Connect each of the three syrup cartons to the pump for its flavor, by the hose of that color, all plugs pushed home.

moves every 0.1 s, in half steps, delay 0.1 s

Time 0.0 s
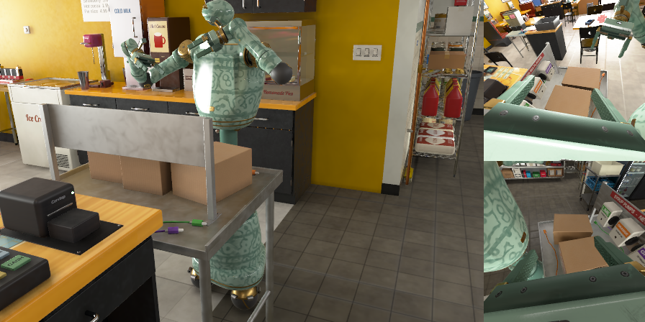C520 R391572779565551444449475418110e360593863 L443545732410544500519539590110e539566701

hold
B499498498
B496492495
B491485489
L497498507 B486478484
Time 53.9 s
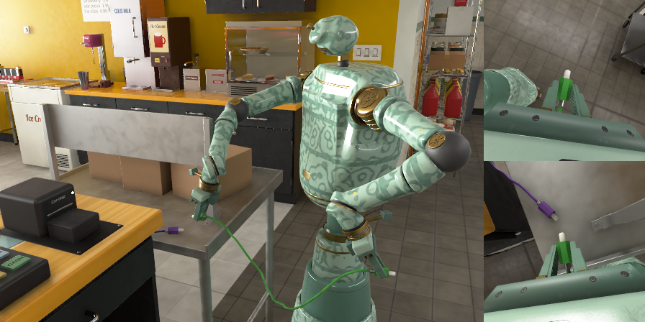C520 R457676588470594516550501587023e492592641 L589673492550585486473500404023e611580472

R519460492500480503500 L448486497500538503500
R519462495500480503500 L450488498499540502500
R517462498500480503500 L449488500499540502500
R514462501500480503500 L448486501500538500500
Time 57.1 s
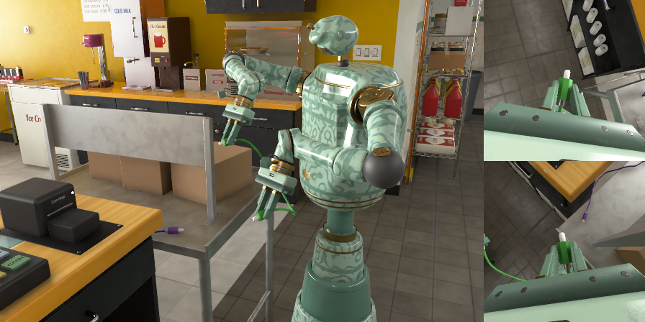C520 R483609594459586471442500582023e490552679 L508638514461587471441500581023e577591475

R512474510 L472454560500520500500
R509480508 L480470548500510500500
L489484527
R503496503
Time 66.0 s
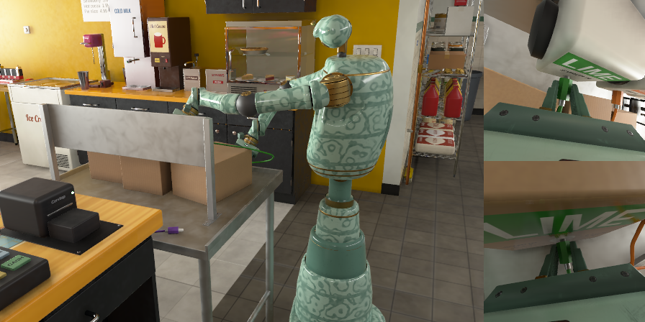C520 R489682730449582475423469555023e556598790 L424630669450579464415464539023e503586638

R480502471 L484500469495498503500
R479502468 L482500468
R479502468497498503500 L481500467495496503500
hold
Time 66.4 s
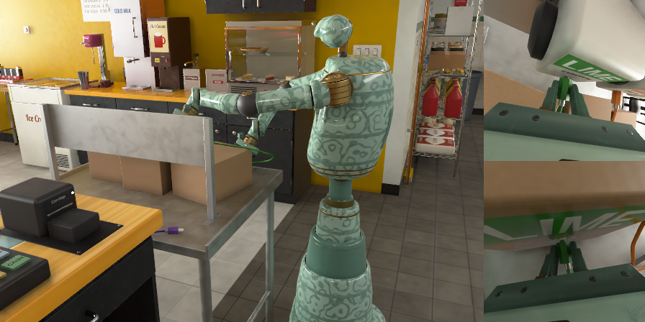C520 R488682730449582474423469555023e555598789 L424630668450579464415464539023e503586637

hold
hold
R479502468 L482500462
R478504467497498500500 L480500458
R476504466 L478500457
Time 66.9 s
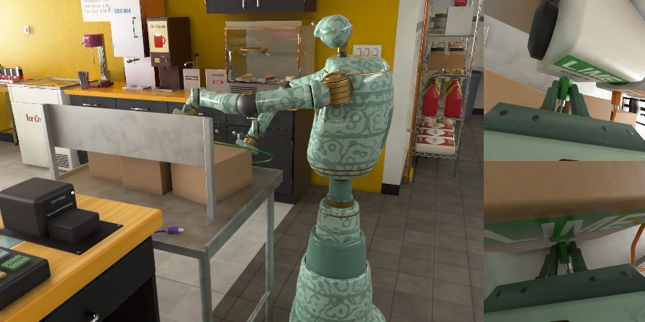C520 R488682729448582474423469555023e555598789 L424630668450579464415464539023e503586637

R476504466 L478500457492496504500
hold
hold
R491502485499500502500 L492498488497500503500
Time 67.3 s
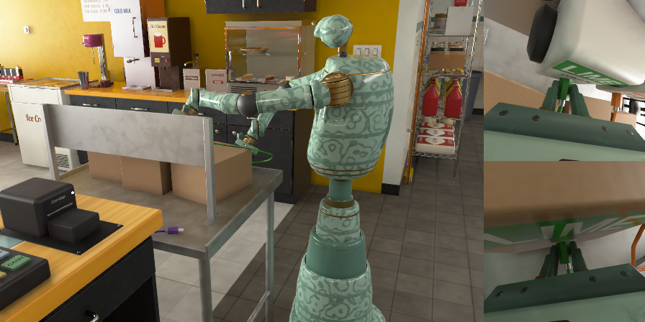C520 R488682729449582475423469555023e554598788 L423630667450579464415464539023e503586637

R505502504501500498500 L501498506499500502500
R506502505 L502498507500500500500
R506502502 L503498503
hold
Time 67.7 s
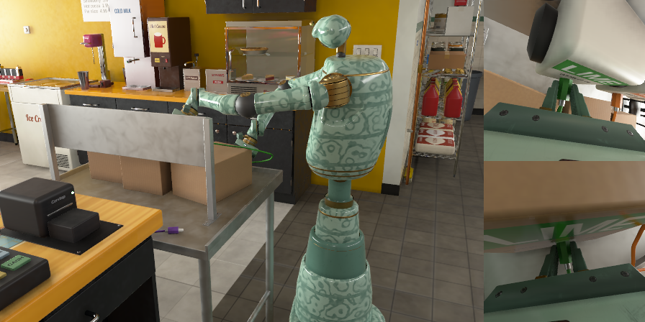C520 R488682729450583475422469555023e555597790 L423630667450579464415464538023e503586637

hold
hold
L503498503
L505498507
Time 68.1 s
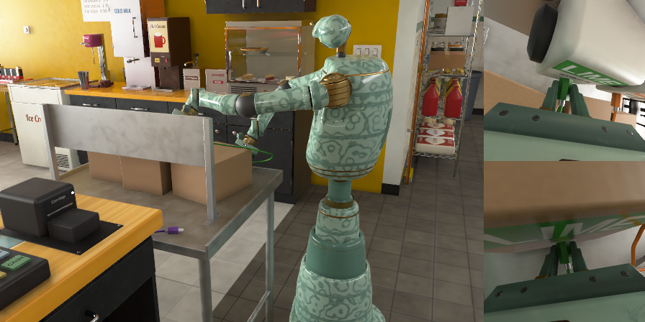C520 R488682729449582475422469555023e555597790 L423631667450579464415464538023e503586637

L505496509
L506496512
hold
hold
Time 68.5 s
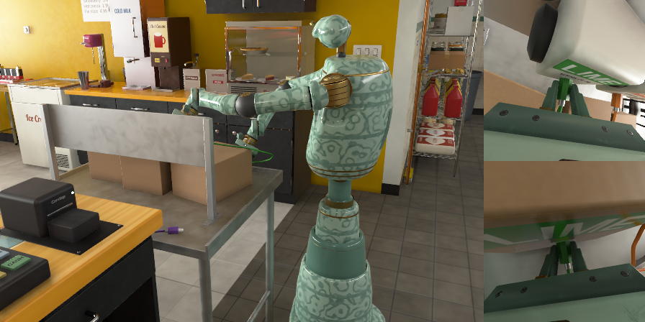C520 R488682729449582475423469555023e555597790 L423631667450578463415464538023e503586638

R506502502 L505496509
R504502501501500498515 L503496505502502501515
hold
hold
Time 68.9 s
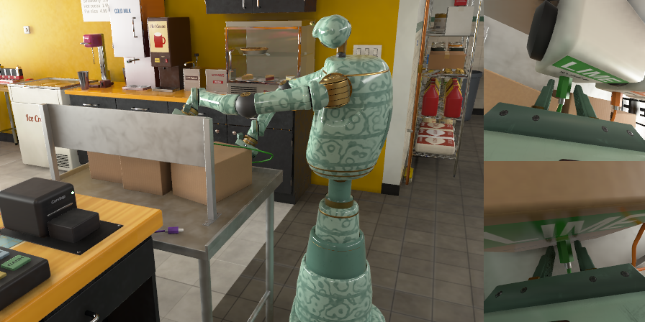C520 R488682729450583475423469555038e555597790 L424630668450578464415464539038e503586638

hold
R503496500 L501496498
R509480505 L509478505
R515458510500502500500 L522460510
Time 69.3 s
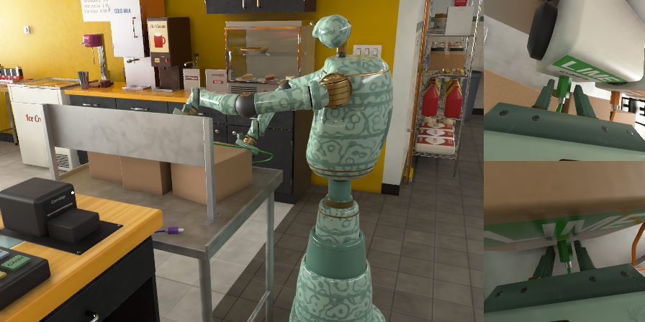C520 R489682729450583475422469555038e555597790 L424630668450579464415464539038e503586637

R522436520499508502500 L552458506e493490461
R524424527497514500500 L579470494e494498434
R517428524494524501500 L592502479
R510442516492534501500 L592534466
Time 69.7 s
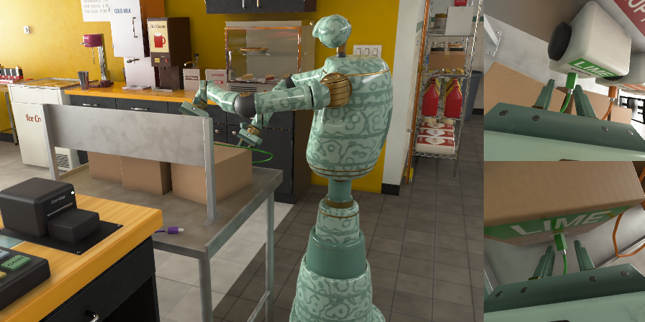C520 R493668734448582478427470561038e559591797 L436622669449578464416463539038e502584629

R504454511492538501500 L584556452500498497500
R502460510493538499500 L576564443499494494500
R504462508493538499500 L573566435501486493500
R503462505493538502500 L571564428499480492500
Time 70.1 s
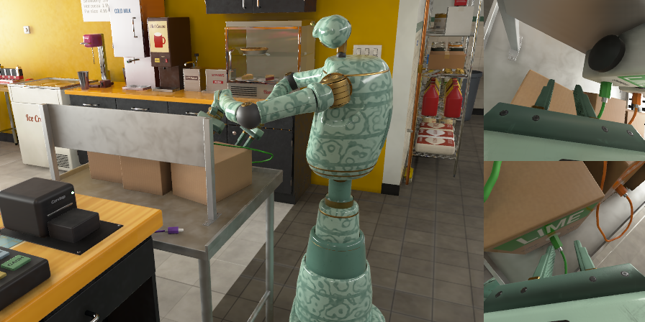C520 R494659736443581488446474580038e562589800 L452634659451579463414464537038e503590613

R503462505493538502500 L570558423500472490500
R505462504492536501500 L570554420500466487500
R505462504492536501500 L570550420501462486500
R506462502492538501500 L571546421501460486500
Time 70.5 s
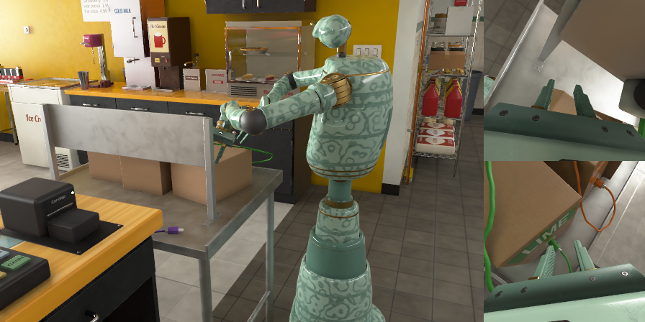C520 R494651737440580499470478593038e561588799 L466645643464582455407469519038e507593601

R508462499493538499500 L573540422501460486500
R511462499494538501500 L577536423501460486500
R513464497493538502500 L580534426501462486500
R515466497492538501500 L583532428501462486500
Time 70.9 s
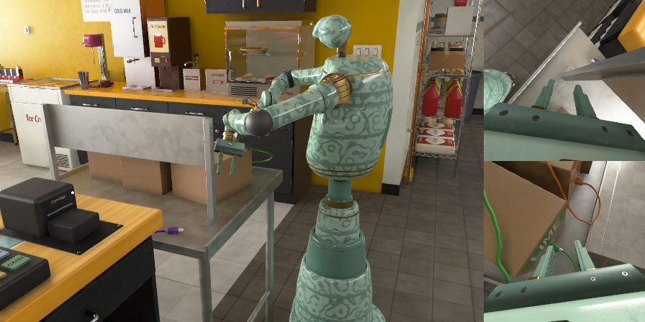C520 R496643737440579511496483598038e557585796 L481653628484585449403478493038e511591590

R519468492493538499500 L588528432501460486500
R522470492493538499500 L590524436503460487500
R524474489492538501500e474482471 L591522438503462487500e546500442
R526476487493538502500e472476467 L595520440501462486500
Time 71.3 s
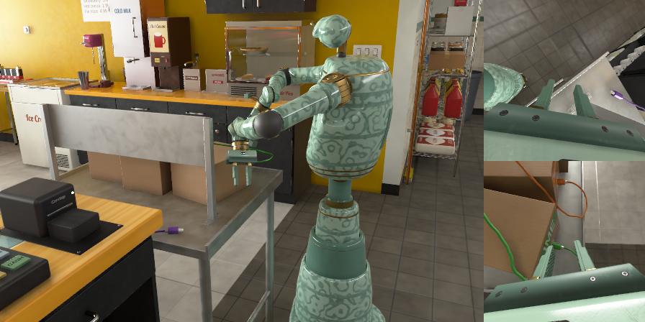C520 R500636736445580522523489597038e553581792 L498658614505586450407486467038e518590579

R528478484494538501500e471470466 L596516444501462486500
R528478484493538499500 L598512448501462486500
R529480483492538501500 L598508448503464487500
R531480481492538501500 L601506448502466488500
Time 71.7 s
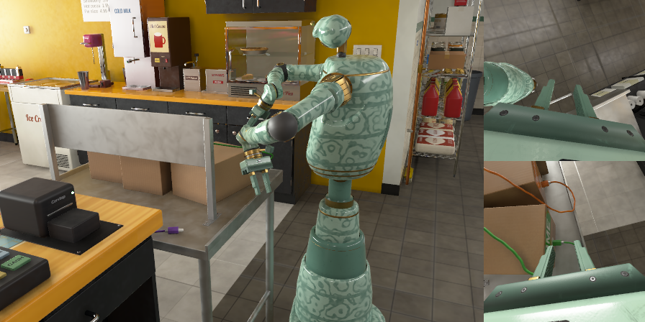C520 R505632733451581532548494588038e547576786 L518662603526585455418495443038e528589567

R534478474493536499500 L599504447502474491500
R538476469493534499500 L592502446501484493500
R536476468494526501500 L573500454501492496500
R531482468497516500500 L552500465
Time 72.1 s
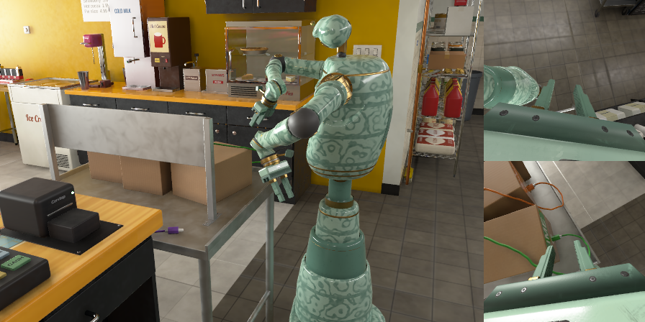C520 R512627727459582539568499573038e542564776 L537662591537584461428500431038e543584556

R518490481 L528500481
hold
hold
hold
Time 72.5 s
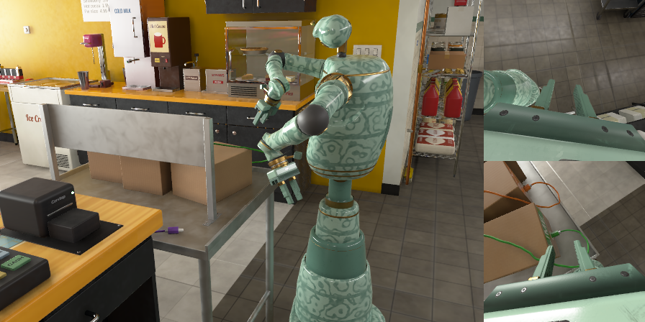C520 R515625723461583540571500570038e540559770 L542663588538584461428500430038e549580553

hold
R501498498
L500500497
L498502496
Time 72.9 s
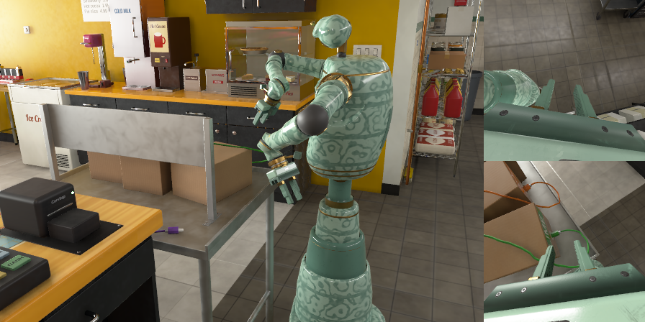C520 R515625723461583540571500570038e540559770 L542663588538584461428500430038e549581553

L498502493
hold
hold
L502498501
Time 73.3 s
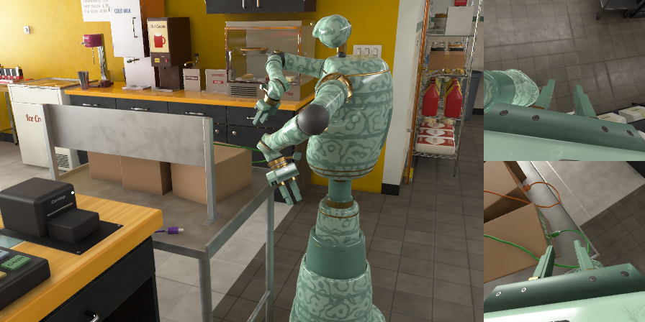C520 R515625723461583540571500570038e540559770 L542663587538584461428500430038e549580553

hold
B500502498
B502509494
B504517488
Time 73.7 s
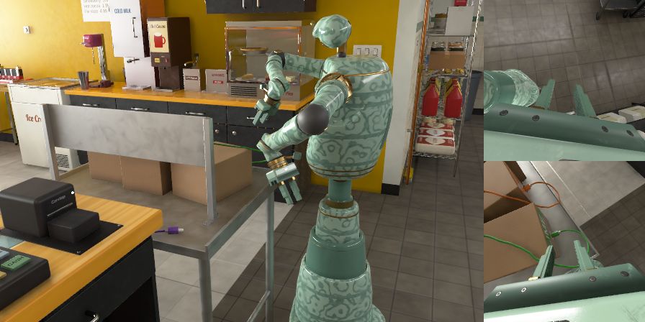C520 R515625723461583540571500570038e541559770 L541663587538584461428500431038e549580553

B506526481
B507534476
B508541471
B510546467
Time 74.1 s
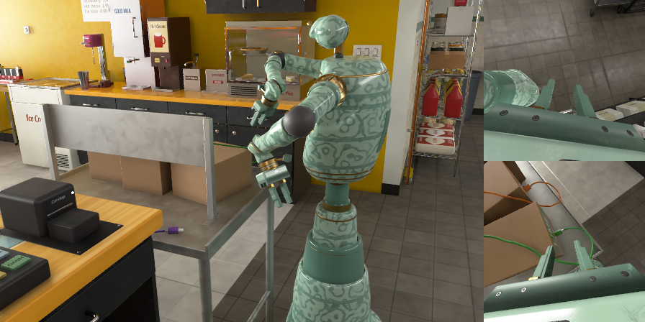C520 R512625718463583542575500566038e540559764 L530663580536584459424500435038e538580547

B511550464
B512553462
B512554461
B512553462
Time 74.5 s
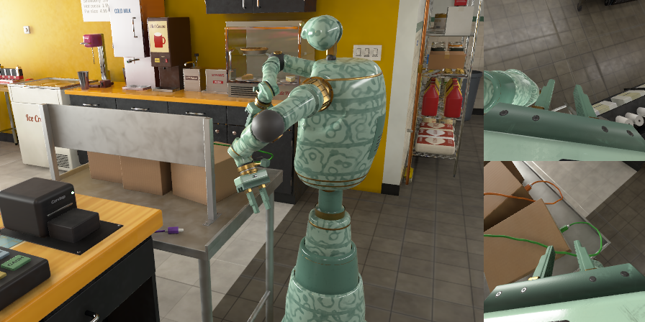C520 R506625708468583546582500558038e539559752 L510663569531584455418500443038e515580536

B511551464
B510547466
R502500501 B509542470
B508536474
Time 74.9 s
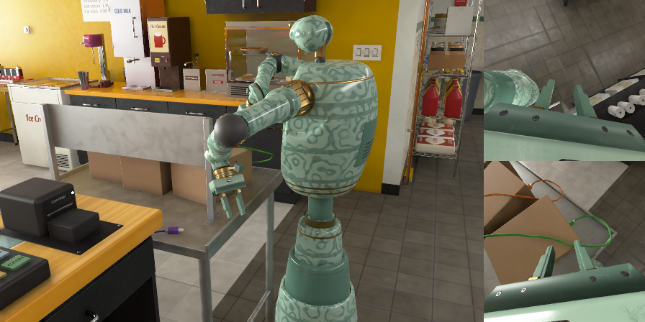C520 R499625699473583549587499549038e536559740 L488663561526584453412500452038e489580527

B506528480
B504519486
B502511492
hold
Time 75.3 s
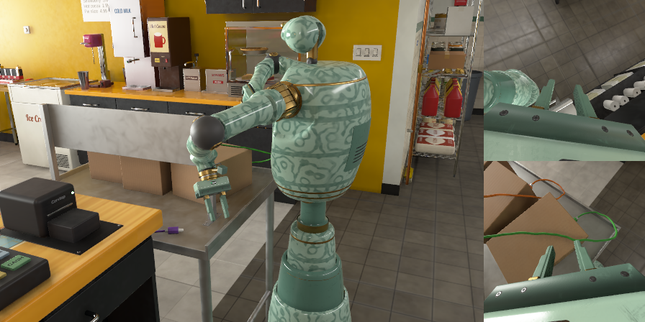C520 R495625695476583551590499544038e534559733 L477663557524584451410501457038e474580523

hold
hold
hold
hold
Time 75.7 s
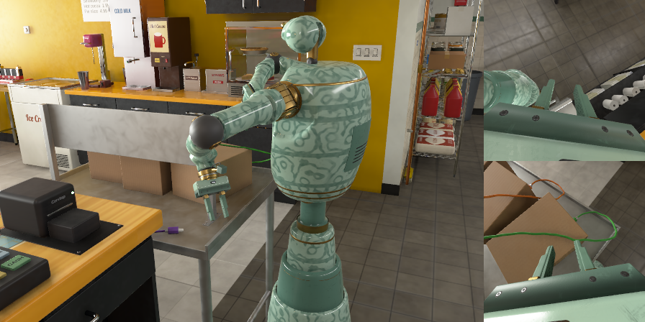C520 R495625696476583551590500544038e534559732 L477663558524584451410500457038e473580523

L486504514500498500500
L472506529500492500500
L461510543502482501500
L457514547502472501500
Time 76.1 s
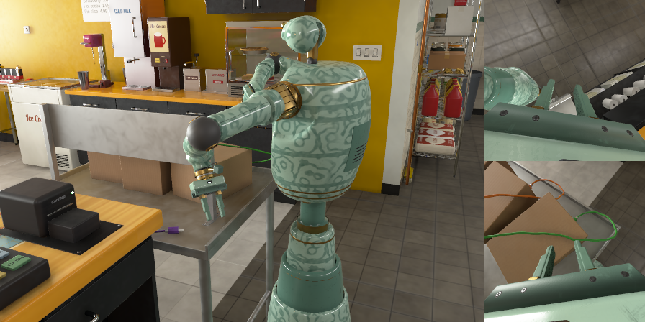C520 R495625695476583551590500544038e534559732 L473664561526584452411500454038e471582525

L458514546500464503500
L462510544500462503500
L463508542502462504500
L462508541503464503500
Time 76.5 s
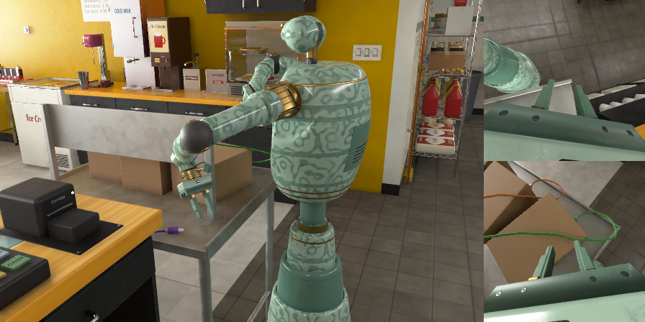C520 R495625695476583551590500544038e534559732 L464666571535585460426499433038e465586532

L460508540502464501500
L460510540502462501500
L461512538502462504500
L460512537502464504500
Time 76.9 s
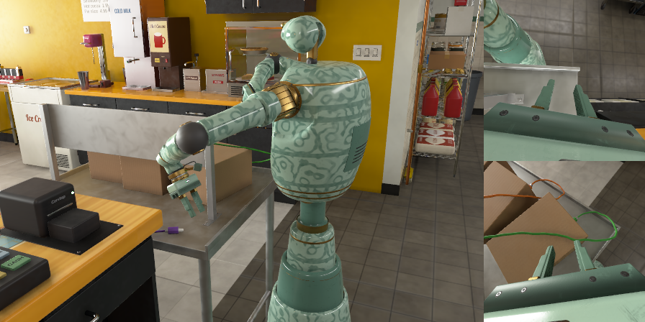C520 R495625696476583551590500544038e534559732 L456669579544585472447499415038e462588537

L458512536500464503500
L457514535500462503500
L455518530502462504500
L452520528502464504500
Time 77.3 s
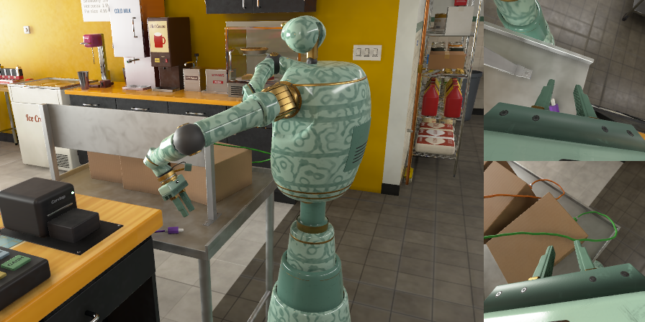C520 R495625696476583551590500544038e534559732 L447672587548586485471499404038e459591542

L443522523503466503500
L434522519502470501500
L440522511500480503500
L455518508500492503500
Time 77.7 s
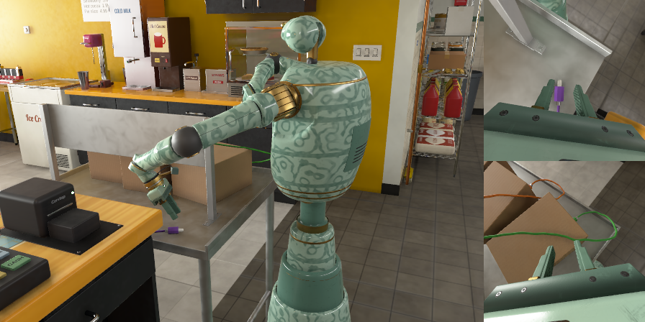C520 R495625695476583551590500544038e534559732 L435676591549587497494500400038e456594549

L476510504
hold
L500500500
hold
hold
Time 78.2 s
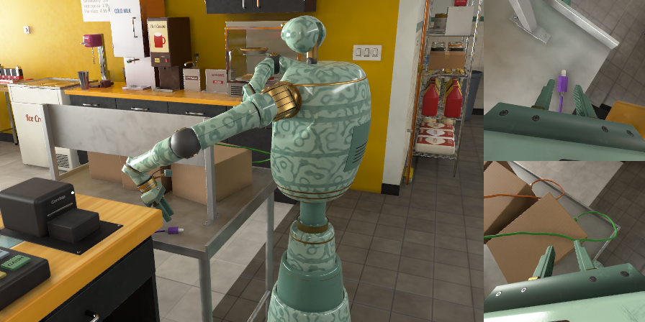C520 R495625695476583551590500544038e534559732 L430678592549587498496500400038e455597554

L507512501500500500504
L513524500500498500500
L514536501
L510538500500498500500
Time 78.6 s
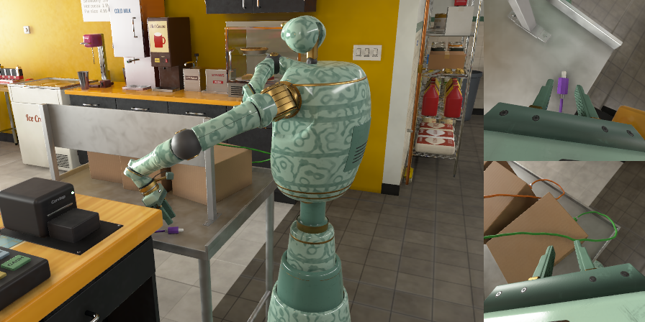C520 R495625696476583551590500544038e534559732 L432682592549587498497500400042e455598554

L507538501
L504532501
L500526500
L500522500
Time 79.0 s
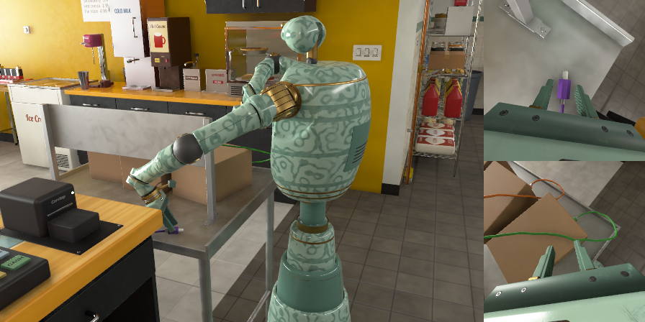C520 R495625696476583551590500544038e534559732 L433689592549587499497500400042e456602557

L500516500
L501510498
hold
hold
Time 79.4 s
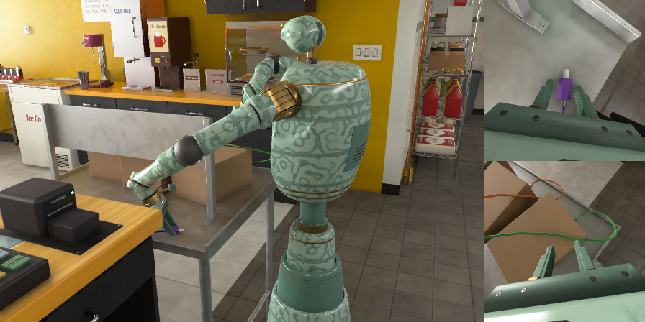C520 R495625696476583551590500544038e534559732 L433692592549587498497500400042e456604559

hold
L500500500500500500460
L500500500500500500460
L502498501500500500469
L502498501
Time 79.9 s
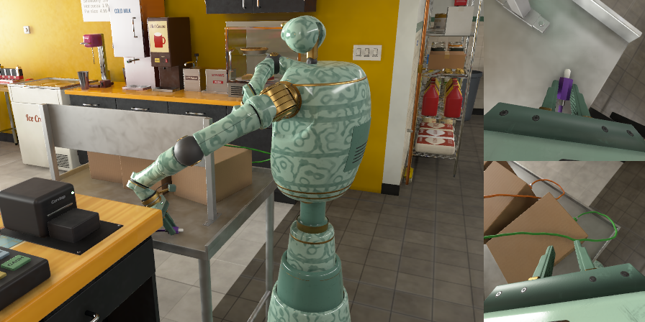C520 R495625696476583551590500544038e534559732 L433692592549587498497500400023e456604559

hold
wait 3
L503480500
L511460499
L534446496
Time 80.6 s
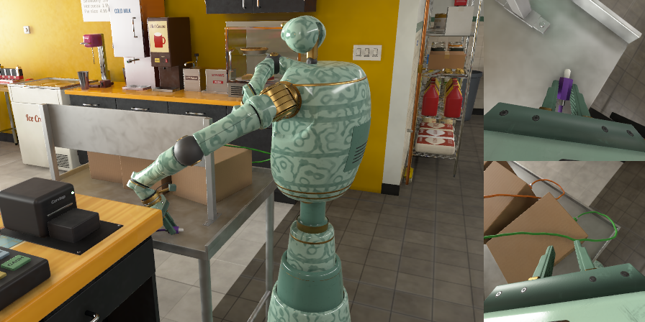C520 R495625696476583551590500544038e534559732 L433691592549587498497500400023e456604558

L560448492e510454436
L578458489
L588472486
L590482480
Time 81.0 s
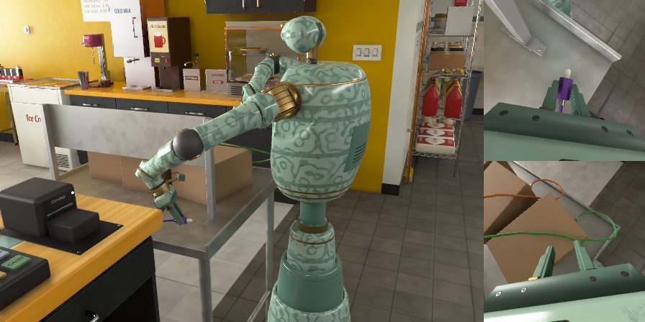C520 R495625695476583551590500544038e534559732 L443681591548588498497500400023e458595546

L590488477500506497500
L584492475500518497500
L578494473501528498500
L570496474500534500500
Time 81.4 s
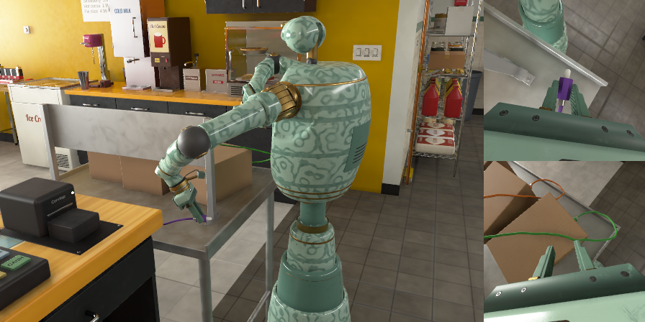C520 R495625695476583551590500544038e534559732 L461679587548587496491500400023e463591536

L565496473498536499500
L563496473498538499500
L561498472500538497500
L561498472500538497500
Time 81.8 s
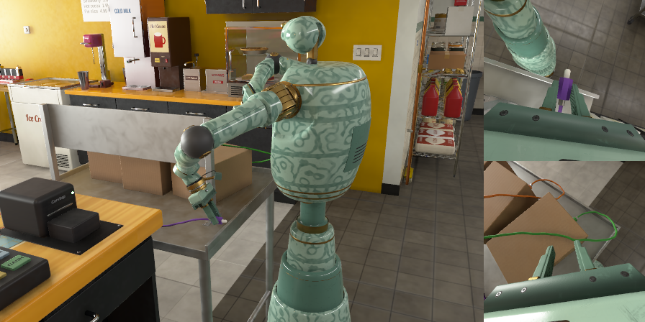C520 R495625696476583551590500544038e534559732 L475678581546587483466500406023e466590532

L559496471498538499500
L561496469500536500500
L560496466500534500500
L554496469500524497500
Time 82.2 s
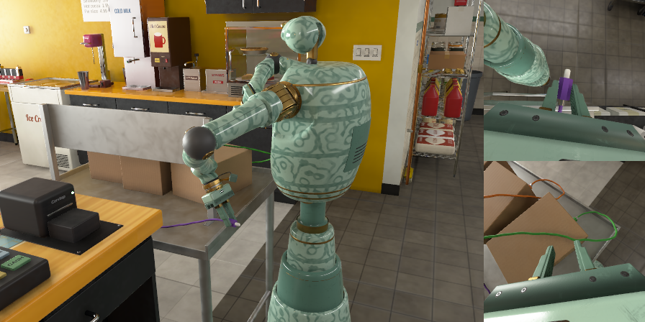C520 R495625696476583551590500544038e534559732 L487678575540587471442500418023e467590531

L543498475498512499500
L525498484500504500500
L509498495500502500500
hold
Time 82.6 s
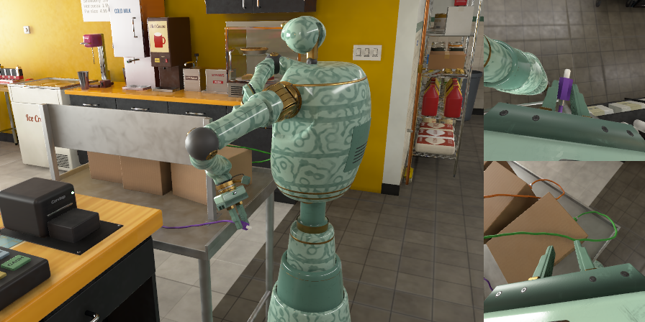C520 R495625695476583551590500544038e534559732 L496677570537587467433500426023e469590528

hold
hold
hold
B499500504
B496500514
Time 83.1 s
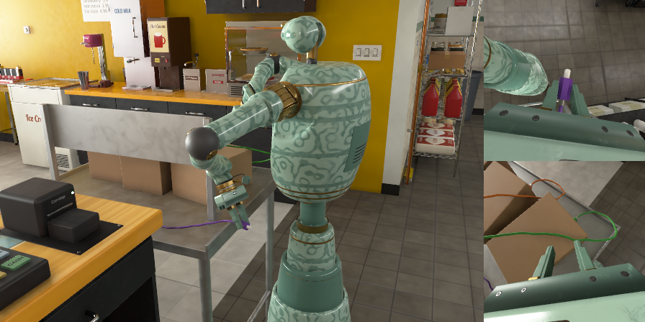C520 R495625695476583551590500544038e534559732 L496677570537586466433500426023e469590528

B493500529
B489499545
B486499558
B483499567
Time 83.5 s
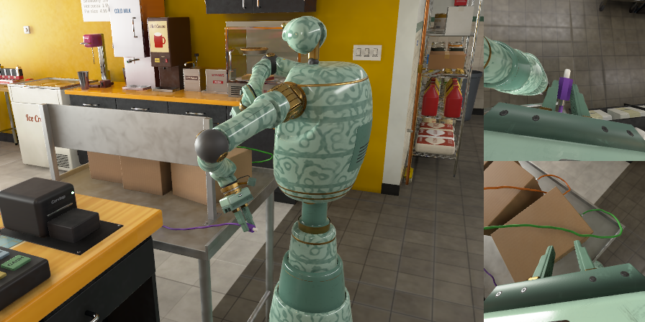C520 R492625689472583549586500551038e528559728 L503677564540586469439500421023e479590520

B482499572
B482498575
B482498574
B483499568
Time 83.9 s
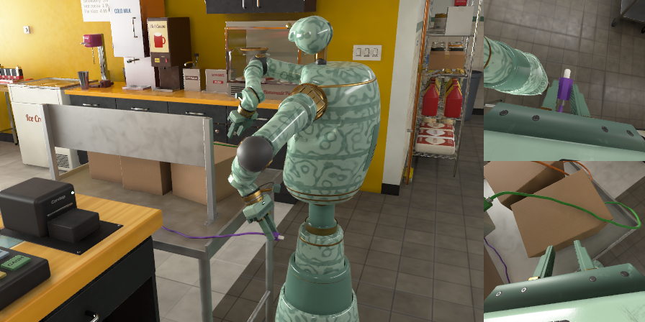C520 R488625669463583542574499567038e515559715 L524677549545586478456500410023e509590502

B485500559
B489500546
B492500532
B496500517
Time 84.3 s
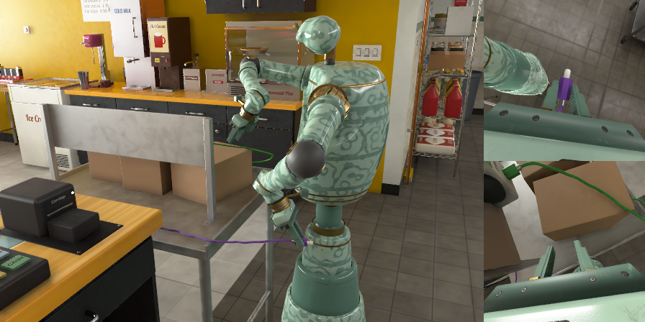C520 R487625652456583535562499579038e506559702 L543677540548587486472500404023e537590491

B498501510
B499503516
B497506531
B495509547
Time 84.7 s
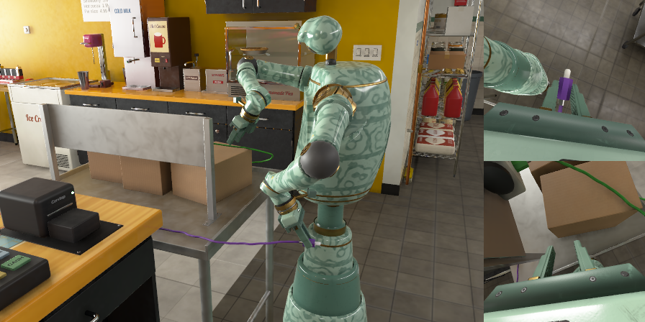C520 R487625648454583533558500582038e504559698 L548677538549586488477500403023e544590488

B494512560
B493514569
B493515573
B492515575
